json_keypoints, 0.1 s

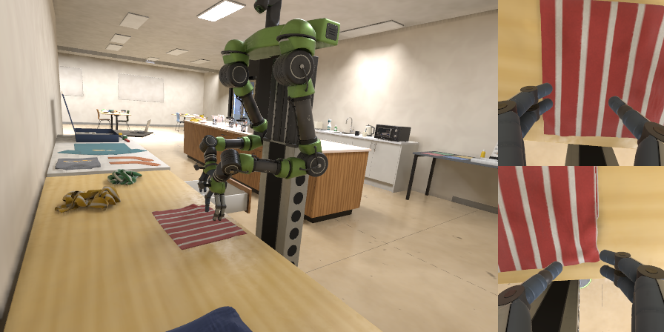R 234 -156 891, 15 -1 -99, 3 -100 2, 50, tips 0 -34 145, 12 33 147, -12 33 147. L 320 95 885, 14 0 -99, 1 -100 0, 75, tips 0 46 145, 12 -46 146, -12 -46 147. Base. Camera 784 1032 1309, -54 -81 -21, -84 54 7
{"right": {"points": [216.3, -154.2, 1009.5, 233.4, -121.0, 890.3, 235.5, -190.6, 891.5], "thumb": [0.0, -33.8, 145.3], "index": [11.5, 32.9, 146.5], "middle": [-11.5, 33.1, 146.6]}, "left": {"points": [303.8, 94.6, 1003.4, 320.7, 47.4, 884.5, 319.7, 142.3, 884.6], "thumb": [0.0, 46.2, 145.4], "index": [11.5, -45.9, 146.4], "middle": [-11.5, -45.7, 146.7]}, "base": [0.0, 0.0, 0.000]}

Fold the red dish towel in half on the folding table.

{"right": {"points": [220.1, -161.6, 995.1, 230.8, -130.9, 875.2, 233.3, -195.4, 876.3], "thumb": [0.0, -29.8, 145.3], "index": [11.5, 29.9, 146.5], "middle": [-11.5, 30.1, 146.6]}, "left": {"points": [270.9, 112.3, 992.8, 283.7, 71.4, 872.9, 282.1, 156.7, 873.9], "thumb": [0.0, 41.2, 145.4], "index": [11.5, -40.9, 146.4], "middle": [-11.5, -40.7, 146.7]}, "base": [-0.1, -0.2, 0.000]}
